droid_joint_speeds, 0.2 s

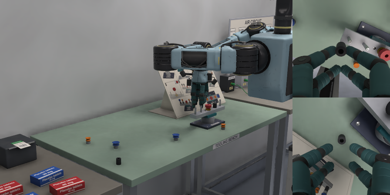R joints 99 25 -118 86 -80 67 106, 509 -109 67, 0 -1 -100, -66 75 -1, 27, tips 19 -21 131, 19 22 131, -19 22 131, -19 -21 131. L joints 88 29 -91 113 -92 89 15, 384 47 139, -1 1 -100, 36 -93 -1, 12, tips 19 14 131, 19 -15 131, -19 -8 128, -19 7 128. Torso joints 736. Base. Camera -648 1492 602, 66 -71 -25, -73 -68 0

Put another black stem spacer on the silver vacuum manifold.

[0.00, 0.00, 0.00, 0.00, 0.00, 0.00, 0.00, 0.76, 0.000, 0.000, 0.000, 0.000, 0.000, 0.000, 0.000, 0.000, 0.000, 0.000, 0.000, 0.000, 0.04, -0.50, 0.06, -0.44, 0.05, 0.06, 0.05, 1.00, 0.000, 0.000, 0.000, 0.000, 0.000, 0.000, 0.000, 0.000, 0.000, 0.000, 0.000, 0.000, 0.000, 0.000, 0.000, 0.00]
